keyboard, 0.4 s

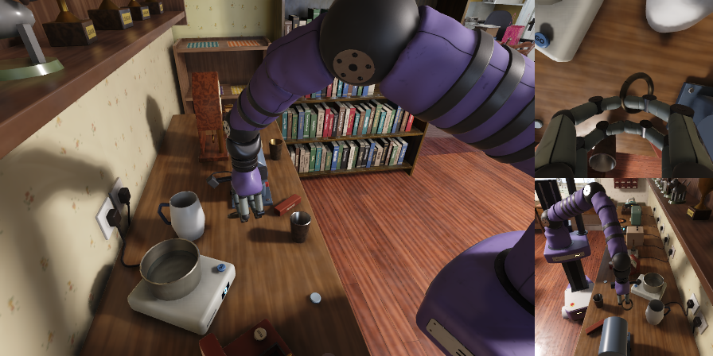R -55 489 548, 0 100 0, -33 0 94, 3, tips 18 -10 130, 18 9 131, -18 6 129, -18 -6 129. Camera 575, -1 56 83, 100 1 0

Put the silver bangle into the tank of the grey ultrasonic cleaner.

> a9 r14 s10 k2 j2 x3
